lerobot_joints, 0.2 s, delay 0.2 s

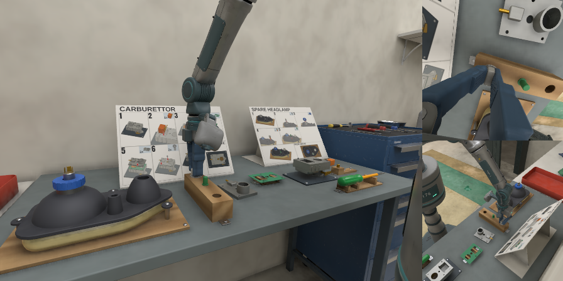R joints -22 64 81 1 36 -75, 613 235 67, -2 1 -100, -99 -12 2, 13. Torso joints 351. Base. Camera -5 393 285, 93 -31 -18, -31 -95 2
{"j1.pos": -22.4, "j2.pos": 64.2, "j3.pos": 80.6, "j4.pos": 0.9, "j5.pos": 36.0, "j6.pos": -75.2, "grip.pos": 14, "t1.pos": 351.1, "forward.pos": 0.0, "left.pos": 0.0, "turn_left.pos": 0.0}

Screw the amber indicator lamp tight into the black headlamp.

{"j1.pos": -22.5, "j2.pos": 61.5, "j3.pos": 81.8, "j4.pos": 0.8, "j5.pos": 37.3, "j6.pos": -75.1, "grip.pos": 0, "t1.pos": 351.2, "forward.pos": 0.0, "left.pos": 0.2, "turn_left.pos": 0.0}
